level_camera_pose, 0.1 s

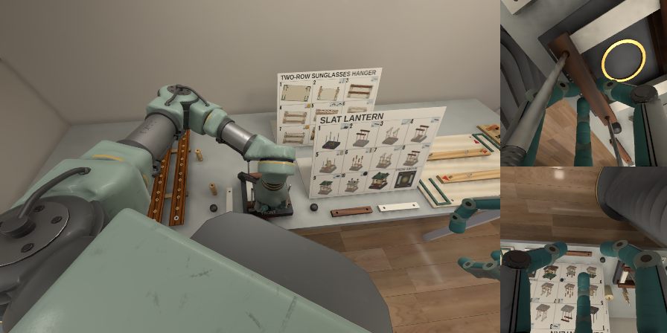R 354 307 64, 0 100 0, -94 0 35, 48, tips 0 -32 147, 28 16 147, -28 16 147. L 59 555 248, 1 100 2, -11 -2 99, 20, tips 0 26 147, 11 -8 145, -13 -8 145. Base. Head 24 54. Camera 1424, 0 81 59, 100 0 0
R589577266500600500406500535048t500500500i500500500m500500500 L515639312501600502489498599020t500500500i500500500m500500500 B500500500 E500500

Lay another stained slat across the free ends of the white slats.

Rt500499501 L515635312501600501489499599020t500501500i501500500m499500500
